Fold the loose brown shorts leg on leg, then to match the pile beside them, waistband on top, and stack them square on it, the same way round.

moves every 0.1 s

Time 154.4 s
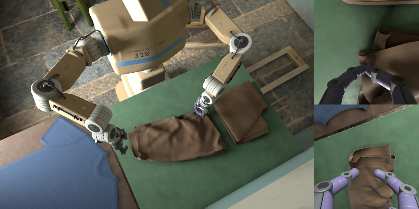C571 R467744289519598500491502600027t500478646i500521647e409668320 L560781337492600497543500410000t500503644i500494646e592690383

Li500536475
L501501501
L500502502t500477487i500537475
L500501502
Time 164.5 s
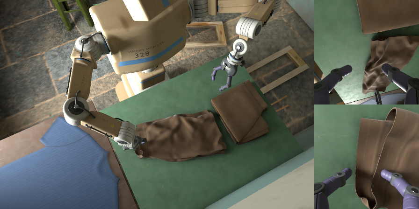C571 R476781292508600504593491535052t500465646i500534647e426691311 L579738361477592469538480410053t500535646i500466647e622674429

hold
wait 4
R499500501
R499501501
R499501501
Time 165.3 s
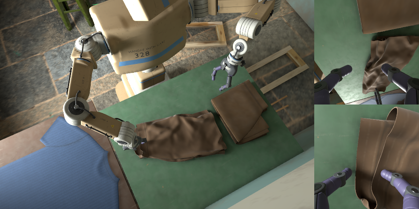C571 R476782292508600504593491535052t500465646i500534647e426692311 L579738361477592469538480410053t500535646i500466647e622674429

R499501501
R499501501
R500501501
R500501501
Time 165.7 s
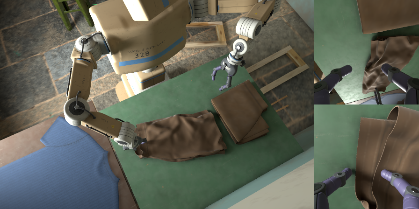C571 R476783292508600504593491535052t500465646i500534647e426692311 L579738361477592469538480410053t500535646i500466647e622674429

R499501501
R499501501
R499501501
R500502501
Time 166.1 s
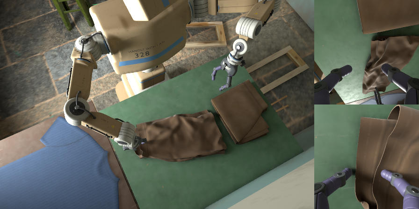C571 R476783292508600503593491535052t500466646i500534647e426693311 L579738361477592469538480410053t500535646i500466647e622674429

hold
R499499501
Ri500501500
hold
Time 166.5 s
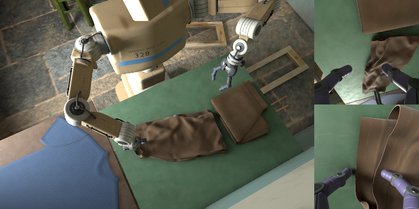C571 R476783292508600504593492535053t500465646i500534647e426693311 L579738361477592469538480410053t500535646i500466647e622674429

hold
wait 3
Rt500505500i500495500
hold
hold
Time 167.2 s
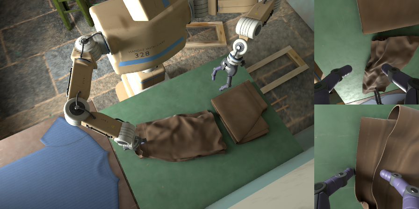C571 R476783292508600504593491535047t500469646i500532647e426693311 L579738361477592469538480410053t500535646i500466647e622674429

Rt500505500i500495500
Rt500505500i500495500
Rt500505500i500495500
R499501501t500505500i500495500
